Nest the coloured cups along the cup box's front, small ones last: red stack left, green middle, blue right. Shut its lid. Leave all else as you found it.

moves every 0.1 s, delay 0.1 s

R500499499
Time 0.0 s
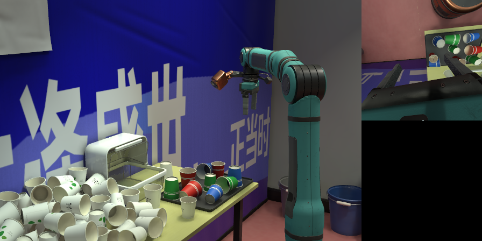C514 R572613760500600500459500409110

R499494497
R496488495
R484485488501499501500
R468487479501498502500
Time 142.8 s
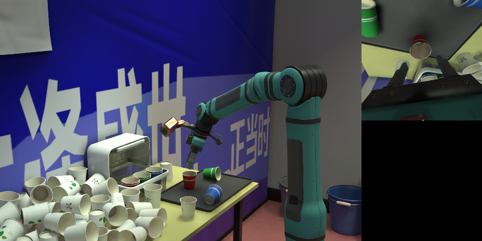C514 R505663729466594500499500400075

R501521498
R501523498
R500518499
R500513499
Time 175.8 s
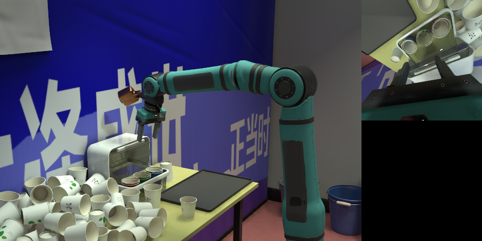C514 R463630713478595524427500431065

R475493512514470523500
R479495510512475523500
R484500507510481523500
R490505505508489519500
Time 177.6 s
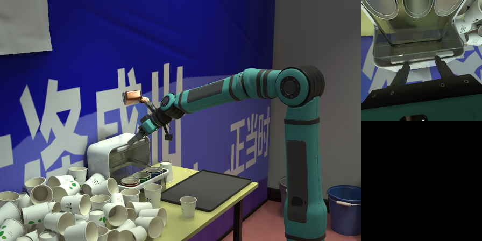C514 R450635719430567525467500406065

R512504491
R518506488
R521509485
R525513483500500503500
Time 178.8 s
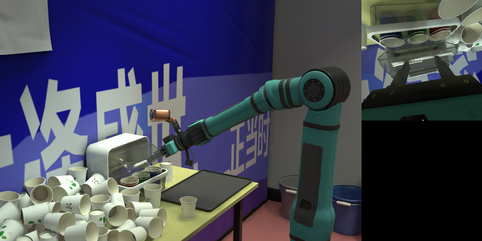C514 R469649707417549529467500405065

R509520495503500509500
R508516496503500507500
R508512495502500506500
R508507495
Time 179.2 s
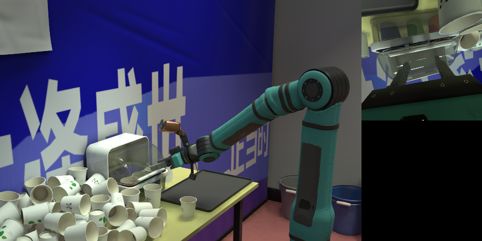C514 R472657705412537530467500405065

R507504496
R501503499
R496504501
R494506502
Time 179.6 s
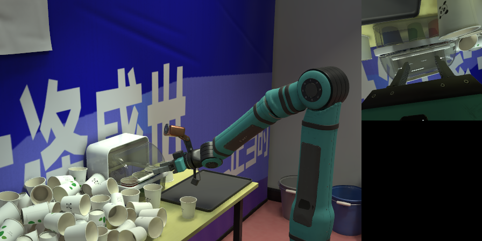C514 R474659704411534531467500405065

R497507502
R500507500
R501508500
R500508499
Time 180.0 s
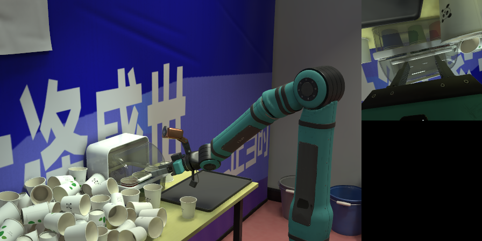C514 R473662704411534531467500405065

R500508499500500500500
hold
R501505499
hold
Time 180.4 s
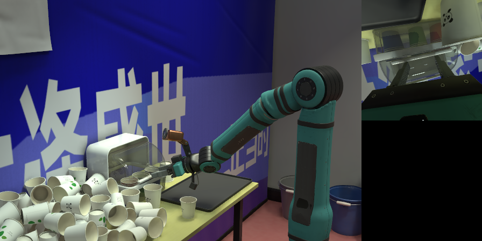C514 R473663704411533531467501405065

hold
R501497498498500499540
R504489497497500498540
R512477491496500496540
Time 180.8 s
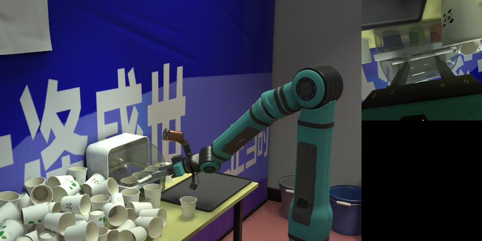C514 R473663704411533531467501405075

R521468486496500493524
R525467482496500490500
R525472483496500487500
R523477485496500486500
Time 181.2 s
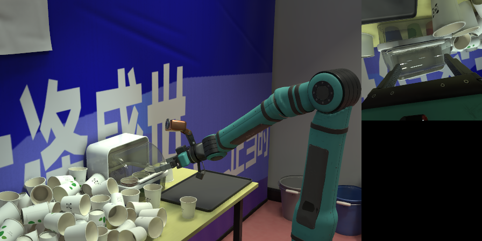C514 R480653700414542529468500405110

R522480486495500486500
R523480486495500486500
R525480485495500485500
R527478484494500483500
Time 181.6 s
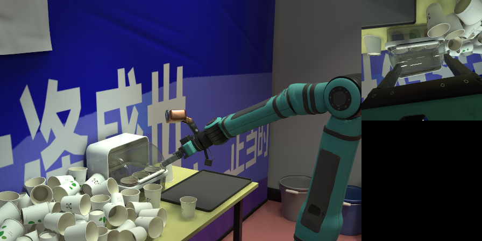C514 R487646695423558526468500405110

R528476483494501482500
R525477485494501484500
R520481489496501488500
R512488494498500493500
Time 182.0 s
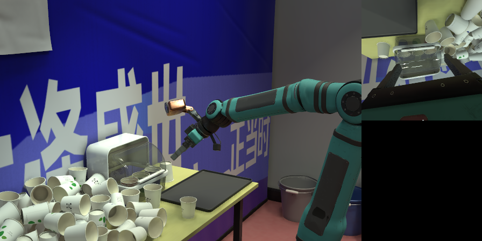C514 R496638689436573522467500406110

hold
hold
hold
hold
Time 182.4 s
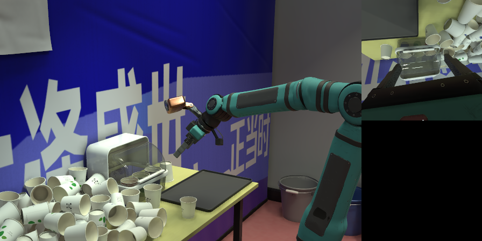C514 R498636689439576521467500406110

hold
R501499500
hold
hold
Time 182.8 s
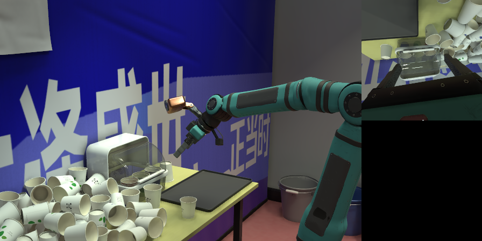C514 R498636689439576521467500405110

hold
hold
hold
hold
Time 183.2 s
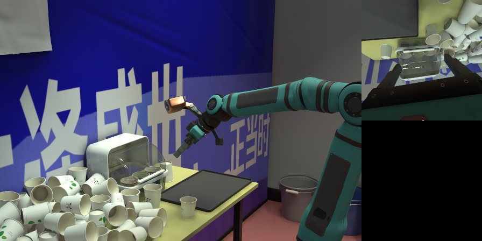C514 R498636689439576521467500405110

done
